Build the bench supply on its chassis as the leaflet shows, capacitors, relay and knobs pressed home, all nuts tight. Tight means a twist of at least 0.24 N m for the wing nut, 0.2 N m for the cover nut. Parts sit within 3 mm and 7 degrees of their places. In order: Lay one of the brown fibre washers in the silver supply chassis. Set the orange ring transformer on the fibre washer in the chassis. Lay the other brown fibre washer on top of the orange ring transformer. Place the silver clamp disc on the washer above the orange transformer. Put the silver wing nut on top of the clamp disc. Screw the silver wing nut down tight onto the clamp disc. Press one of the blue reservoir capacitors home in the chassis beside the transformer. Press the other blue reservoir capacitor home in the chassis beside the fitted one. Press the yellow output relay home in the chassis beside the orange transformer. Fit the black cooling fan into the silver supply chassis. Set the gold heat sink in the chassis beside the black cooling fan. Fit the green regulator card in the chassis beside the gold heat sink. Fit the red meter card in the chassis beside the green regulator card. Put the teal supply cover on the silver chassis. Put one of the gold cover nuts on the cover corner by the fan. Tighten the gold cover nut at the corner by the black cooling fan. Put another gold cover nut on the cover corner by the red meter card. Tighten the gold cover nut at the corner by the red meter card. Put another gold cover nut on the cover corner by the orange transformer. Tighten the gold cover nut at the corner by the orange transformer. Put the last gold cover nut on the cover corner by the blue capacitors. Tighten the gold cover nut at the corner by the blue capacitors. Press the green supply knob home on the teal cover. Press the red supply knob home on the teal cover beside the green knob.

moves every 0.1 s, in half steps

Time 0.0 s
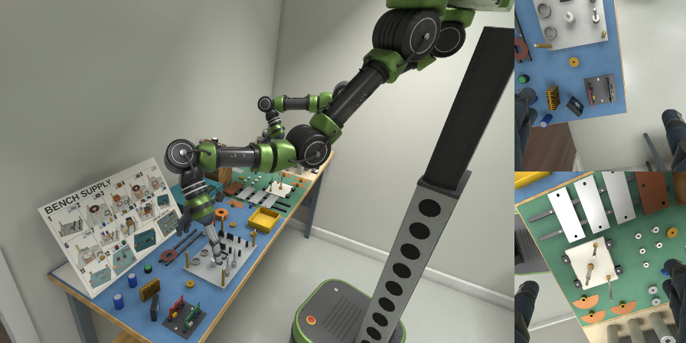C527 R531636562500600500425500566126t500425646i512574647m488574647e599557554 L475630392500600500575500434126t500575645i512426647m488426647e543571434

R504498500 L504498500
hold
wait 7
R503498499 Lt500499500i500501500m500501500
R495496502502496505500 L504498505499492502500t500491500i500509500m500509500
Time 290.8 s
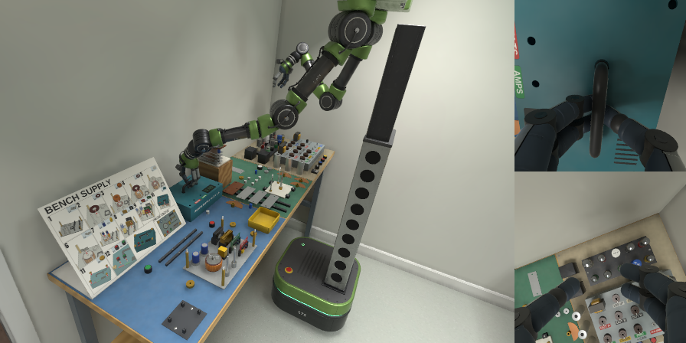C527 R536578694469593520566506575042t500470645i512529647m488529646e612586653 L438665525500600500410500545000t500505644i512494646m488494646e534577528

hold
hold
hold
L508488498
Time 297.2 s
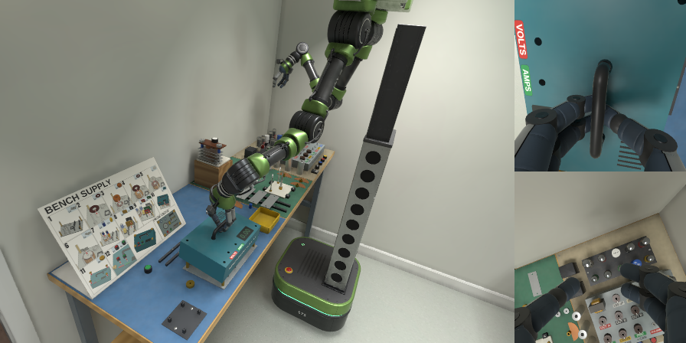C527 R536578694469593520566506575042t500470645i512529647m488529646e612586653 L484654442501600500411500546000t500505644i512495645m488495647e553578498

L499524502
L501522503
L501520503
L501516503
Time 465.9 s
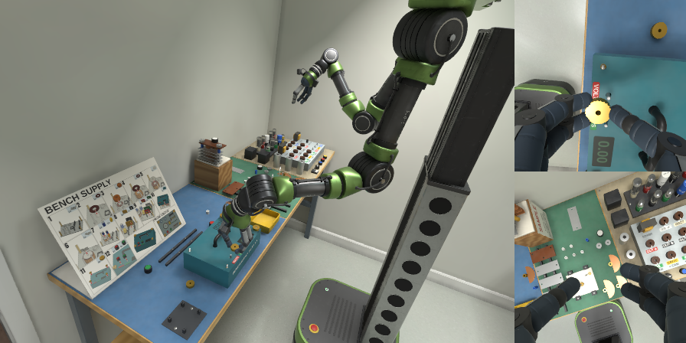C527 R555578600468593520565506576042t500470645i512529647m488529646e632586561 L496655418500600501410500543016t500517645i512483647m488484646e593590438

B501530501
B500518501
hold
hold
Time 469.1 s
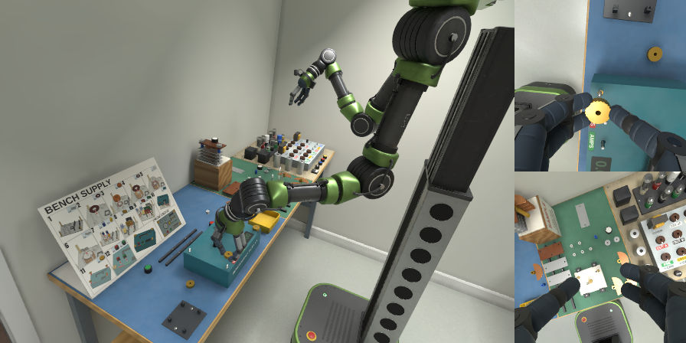C527 R551578593468593520565506576042t500470645i512529647m488529646e628586553 L492655412501600497410502543016t500517645i512483647m488484647e590590431

hold
L500496500
hold
hold
hold
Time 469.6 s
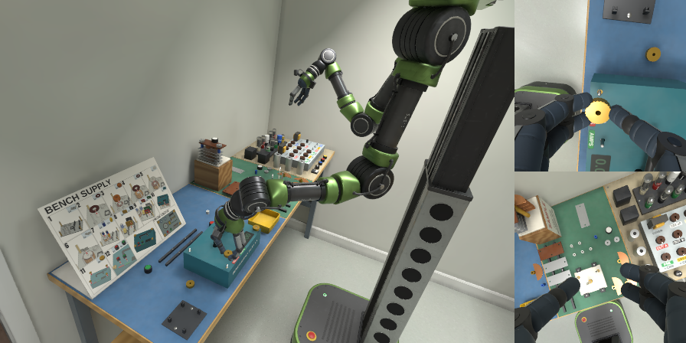C527 R551578593468593519565506576042t500470645i512529647m488529646e628586553 L492654412501600497410502543016t500517645i512483647m488484647e590590431

L503512499501500498500
L501526498
L500538496504500498500
L500540496504500498500
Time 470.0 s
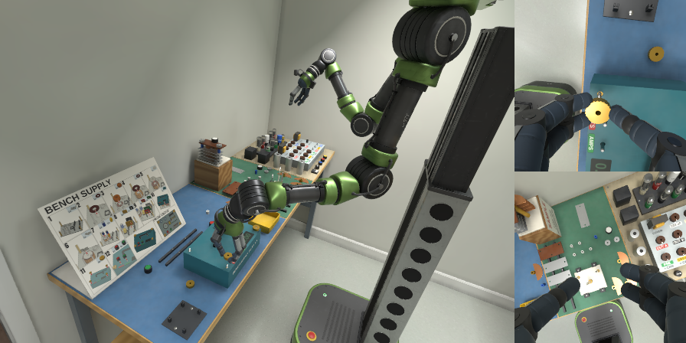C527 R551578593468593519565506576042t500470645i512529647m488529646e628586553 L492657412502600498410503543016t500517645i512483647m488484647e589590430

L500534496
L501524498
L501516498
L503510499
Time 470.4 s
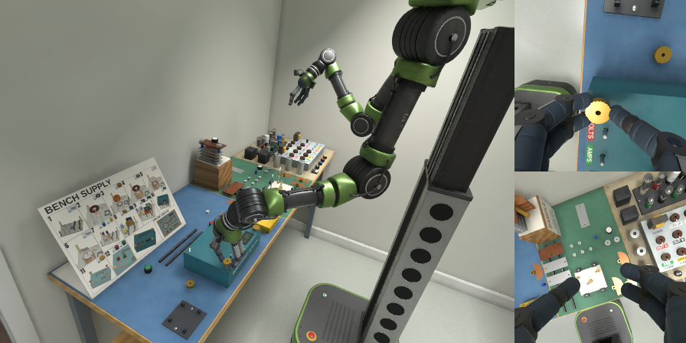C527 R551578593468593520565506576042t500470645i512529647m488529646e628586553 L492662412503600499410503543016t500517645i512483647m488484647e587590430

L503506499
hold
hold
hold
L502502501
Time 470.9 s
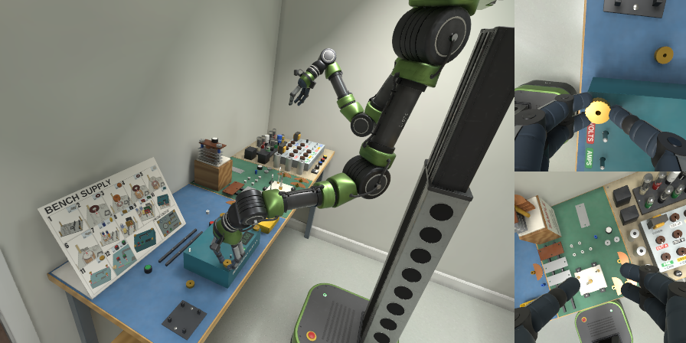C527 R551578593468593519565506576042t500470645i512529647m488529646e628586553 L492663412503600499410503543016t500517645i512483647m488484647e587590430

L502504501t500491497
L502508501
hold
L503506499
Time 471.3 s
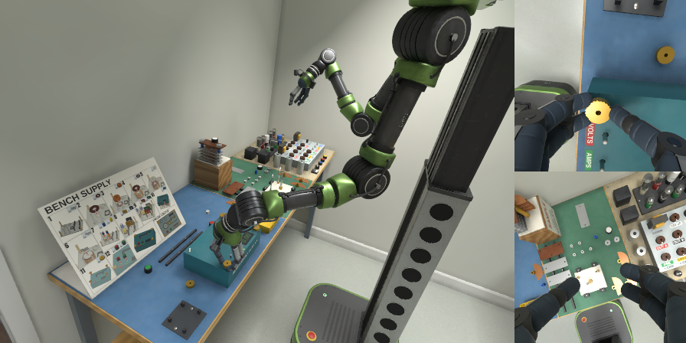C527 R551578593468593519565506576042t500470645i512529647m488529646e628586553 L492664412503600499410503543016t500517645i512483647m488484647e587590430

hold
hold
hold
L502498501500524500500
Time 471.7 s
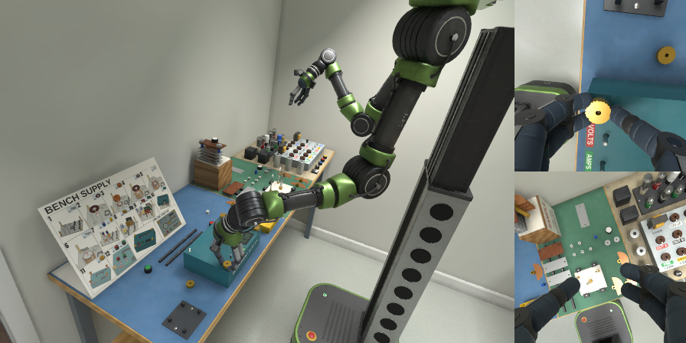C527 R551578593468593519565506576042t500470645i512529647m488529646e628586553 L492665412503600499410503543016t500517645i512483647m488484647e587589430

L501498503500550500500
L501498503500588500500
L502498504500618500500
L502498504500638500500
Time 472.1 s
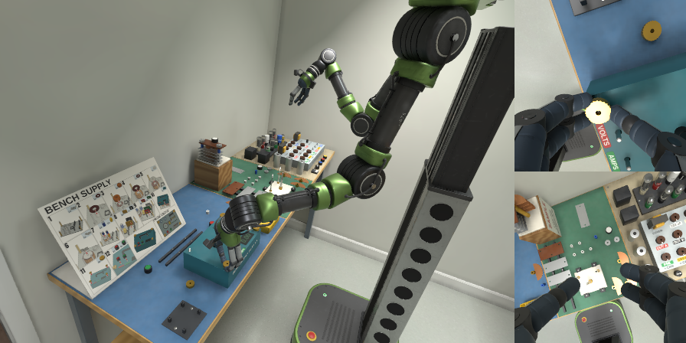C527 R551578593468593519565506576042t500470645i512529647m488529646e628586553 L492665412502600497440504580016t500517645i512483647m488484647e582589428

L504498505502646501500
L505498503503650499500
L505498503503650499500
L506498501501650498500
